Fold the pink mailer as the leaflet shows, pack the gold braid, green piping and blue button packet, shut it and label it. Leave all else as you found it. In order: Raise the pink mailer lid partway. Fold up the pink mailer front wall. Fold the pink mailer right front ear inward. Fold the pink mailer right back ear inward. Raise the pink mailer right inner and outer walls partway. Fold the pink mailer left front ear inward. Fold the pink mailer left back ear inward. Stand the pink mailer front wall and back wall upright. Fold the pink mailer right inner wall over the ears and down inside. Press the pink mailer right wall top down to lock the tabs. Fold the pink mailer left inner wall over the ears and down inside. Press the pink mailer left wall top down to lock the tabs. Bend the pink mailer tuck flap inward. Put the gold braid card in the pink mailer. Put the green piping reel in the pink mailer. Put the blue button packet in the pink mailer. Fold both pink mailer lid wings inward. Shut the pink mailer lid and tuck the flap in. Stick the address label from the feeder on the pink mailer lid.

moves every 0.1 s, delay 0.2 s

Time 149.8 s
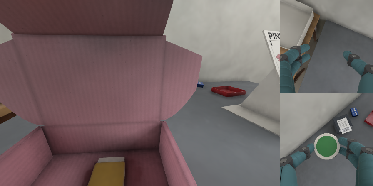C521 R507458383524583550585507448049t500467645i512533647m488533647e554434313 L401464345491586551591487538072t500545645i512457647m488456647e387442252

B503472458
B503469454
B503467451
B503465448
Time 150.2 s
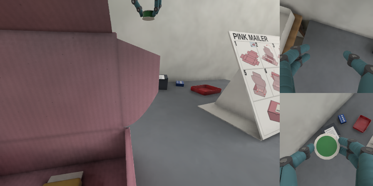C521 R507458383524583550585507448049t500467645i512533647m488533647e555434313 L401464345491586551591487538072t500545645i512457647m488456647e388442253

B504464445
B504462444
B504461443
B503461442
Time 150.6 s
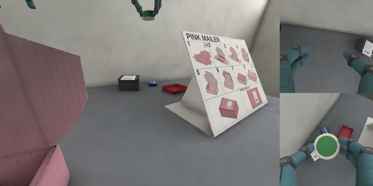C521 R507458383524583550585507448049t500467645i512533647m488533647e552434313 L401464345491586551591487538072t500545645i512457647m488456647e385442250

B503462442
B504463444
B504464446
B503465448
